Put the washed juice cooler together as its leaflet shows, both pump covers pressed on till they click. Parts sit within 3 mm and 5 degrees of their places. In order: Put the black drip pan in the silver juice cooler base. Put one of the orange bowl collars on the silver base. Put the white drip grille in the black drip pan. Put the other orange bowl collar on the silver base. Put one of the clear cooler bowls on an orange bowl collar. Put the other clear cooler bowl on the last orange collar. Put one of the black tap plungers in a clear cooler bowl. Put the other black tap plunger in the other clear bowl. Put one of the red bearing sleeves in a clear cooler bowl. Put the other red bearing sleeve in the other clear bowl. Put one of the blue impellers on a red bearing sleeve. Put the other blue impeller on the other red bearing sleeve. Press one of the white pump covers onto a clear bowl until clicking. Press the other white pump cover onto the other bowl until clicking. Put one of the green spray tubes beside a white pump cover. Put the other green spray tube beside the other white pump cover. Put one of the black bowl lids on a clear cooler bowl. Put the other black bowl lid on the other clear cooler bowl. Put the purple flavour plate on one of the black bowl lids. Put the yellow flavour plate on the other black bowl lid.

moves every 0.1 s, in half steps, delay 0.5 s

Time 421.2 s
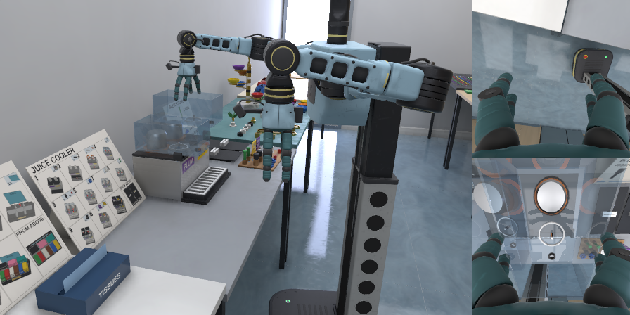C519 R455579666500600500529500596112t519425625i519578624m481578624r481425625e529534685 L523574454500600500509500600112t519566631i519434631m481434631r481566631e598534460

R504536502
R502536501
R503534499
R503532499
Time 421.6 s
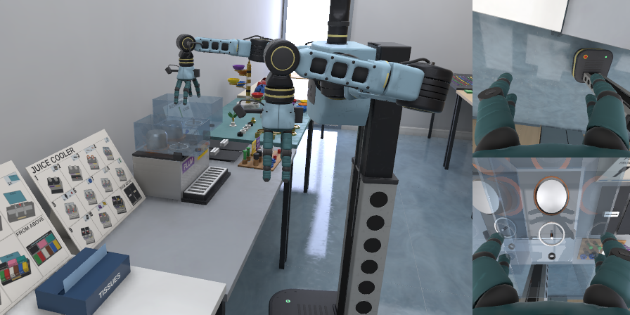C519 R455584666501600500528500596112t519425625i519578624m481578624r481425625e529535685 L523574454500600500509500600112t519566631i519434631m481434631r481566631e598534460

R504528500
R504522502
hold
Rt499534509i500443509r500543509
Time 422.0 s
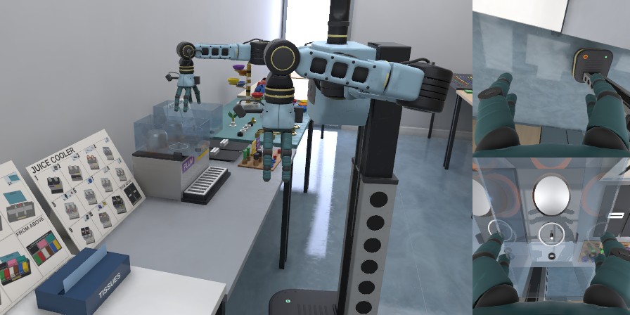C519 R455590666501600500528500596112t519425625i519578624m481578624r481425625e529538685 L523574454500600500509500600112t519566631i519434631m481434631r481566631e598534460

hold
hold
R502502501t500517506i500472509m500473509r500521507
Rt501500500i500501500m500501500r500501500
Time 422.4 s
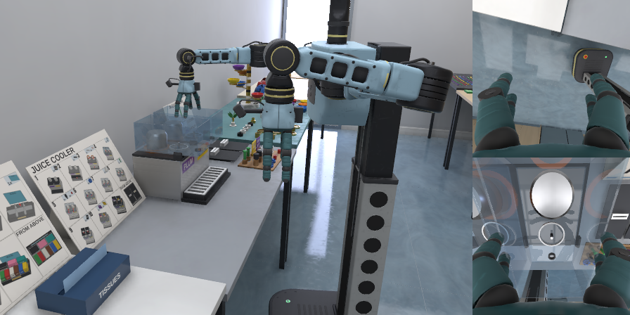C519 R455597666501600500528500596112t519425625i519578624m481578624r481425625e529540685 L523574454500600500509500600112t519566631i519434631m481434631r481566631e598534460

Rt500498499i500502499m500502499r500498499
Ri500501499m500501499
hold
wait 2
R502486501
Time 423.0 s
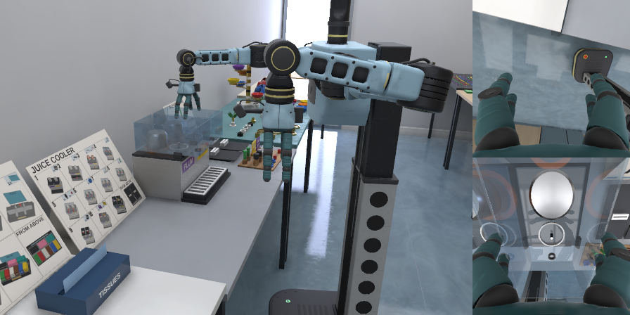C519 R455597666501600500528500596112t519424624i519579623m481579624r481424625e529541685 L523574454500600500509500600112t519566631i519434631m481434631r481566631e598534460

R502472501i500498501m500498501
R503452499
R504442500i500499500m500499500
R504442502i500501500m500501500r500498498
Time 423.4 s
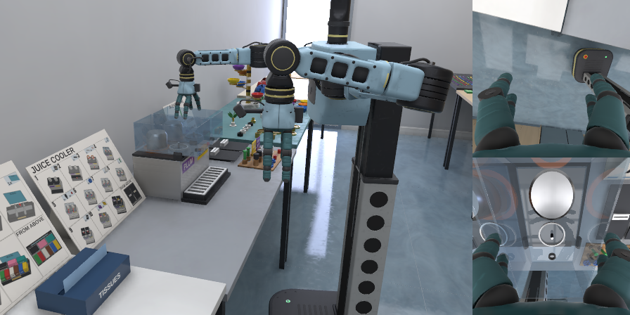C519 R455597666501600500528500596112t519423624i519581622m481581622r481423624e529541685 L523574454500600500509500600112t519566631i519434631m481434631r481566631e598534460

R502454501t500498499i500501500
R502472501
Rt500498499r500499499
hold
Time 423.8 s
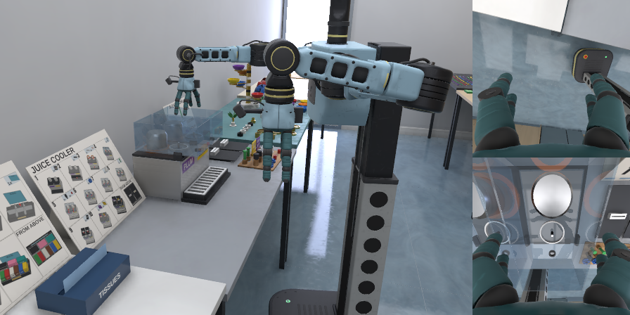C519 R455592666501600500528500596112t519423624i519579622m481579623r481423624e529539685 L523574454500600500509500600112t519566631i519434631m481434631r481566631e598534460

Rr500499500
hold
Rm500499500
Rt500501501i500498501m500497501r500502501
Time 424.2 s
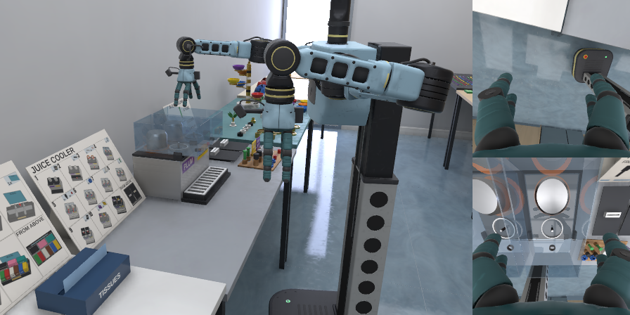C519 R455585666501600500528500596112t519422623i519580622m481580622r481421623e529536685 L523574454500600500509500600112t519566631i519434631m481434631r481566631e598534460

Rt500506504i500493504m500493504r500507504
Rt500510507i500489507m500489507r500511507
Rt500511507i500488507m500489507r500512507
Rm500492505
Rt500504502i500495503r500505503
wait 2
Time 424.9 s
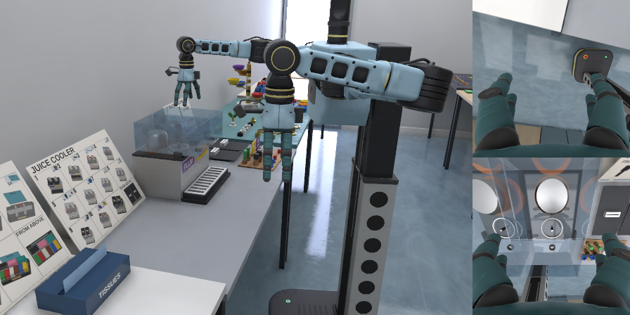C519 R455585666501600500528500596112t519423624i519578624m481578624r481422623e529536685 L523574454500600500509500600112t519566631i519434631m481434631r481566631e598534460

R518500508500508500500t500506500i500493500m500493500r500507500
R539500516500516500500t500512500i500488500m500487500r500512500e533492533
R572500531500530500500t500512500i500488500m500488500r500512500e561496559
R601500545500544500500t500511500i500489500m500489500r500511500
